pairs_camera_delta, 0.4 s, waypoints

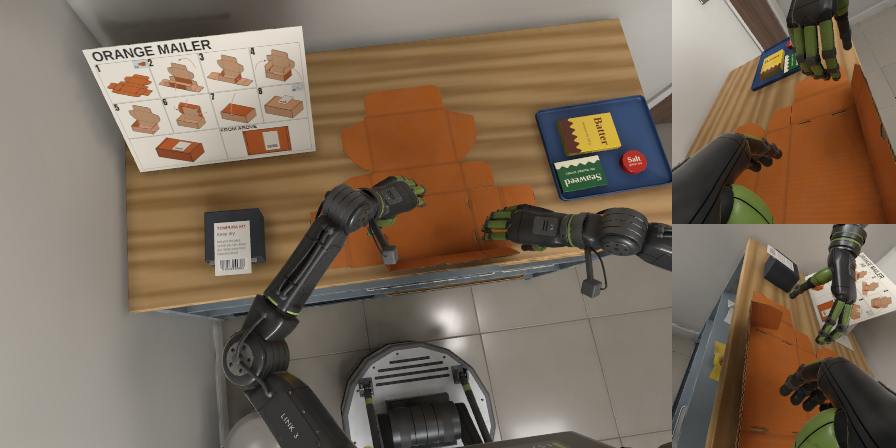R 354 36 939, -8 19 98, -96 -28 -2, 69, tips 15 5 125, 21 90 126, 4 88 125, -12 88 122, -28 89 109. L 125 -15 945, 6 28 96, -84 53 -11, 96, tips 15 15 121, 21 -109 123, 4 -109 124, -12 -110 120, -28 -108 100. Base. Camera 1026, 1 -24 -97

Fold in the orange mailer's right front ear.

R: position x=+2 y=+6 z=-1 rotation rx=-0.3 ry=+0.1 rz=+0.3 grip=-6 thumb thumb_x=+0 thumb_y=+1 thumb_z=+0 index index_x=+0 index_y=-2 index_z=+0 middle middle_x=+0 middle_y=-1 middle_z=+0 ring ring_x=+0 ring_y=-1 ring_z=+0 little little_x=+0 little_y=+1 little_z=+0 | L: position x=+2 y=-1 z=+1 rotation rx=+0.3 ry=+0.0 rz=+0.5 thumb thumb_x=+0 thumb_y=+0 thumb_z=+0 index index_x=+0 index_y=+1 index_z=+0 middle middle_x=+0 middle_y=+0 middle_z=+0 ring ring_x=+0 ring_y=+0 ring_z=+0 little little_x=+0 little_y=+0 little_z=+0 | base forward=+0 left=+0 turn_left=+0.0
